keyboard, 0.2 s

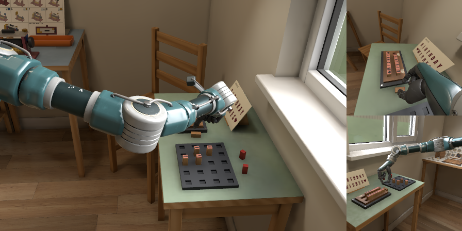R 106 625 954, -40 90 16, 45 4 89, 10, tips 15 28 125, 15 64 126, 6 43 75, -10 40 66, -21 39 60. Base. Camera 687, 2 53 85, 100 -3 0

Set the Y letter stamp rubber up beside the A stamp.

> f12 i2 q4 j1
